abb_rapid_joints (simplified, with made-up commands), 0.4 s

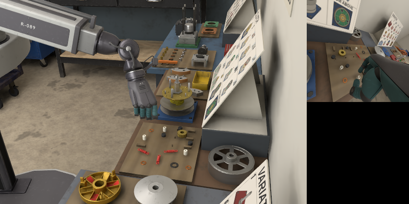R joints 7 72 34 -30 -58 72, 586 -128 69, -4 10 -99, 42 -90 -11, 7, tips 17 29 103, 18 66 105, 6 36 87, -8 32 78, -18 32 71. Torso joints 702. Base. Camera 625 -1052 660, -2 87 -50, 100 0 -4
MoveAbsJ [6.5,71.6,34.3,-30.5,-58.2,72.0], v10, fine, tool0;
g_MoveTo 6.8;
Set_thumb [17.1,29.3,103.5];
Set_index [18.0,65.9,104.7];
Set_middle [6.2,36.3,86.7];
Set_ring [-8.5,31.6,78.4];
Set_little [-18.1,32.2,70.6];
Set_torso [702.2];
Set_base [0.0,0.0,0.0];

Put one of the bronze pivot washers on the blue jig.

MoveAbsJ [0.7,66.7,53.0,-43.0,-61.3,93.3], v200, fine, tool0;
Set_thumb [17.2,29.2,103.2];
Set_index [17.9,66.1,104.7];
Set_middle [6.2,36.1,86.7];
Set_ring [-9.0,30.9,77.6];
Set_little [-18.2,32.9,70.4];
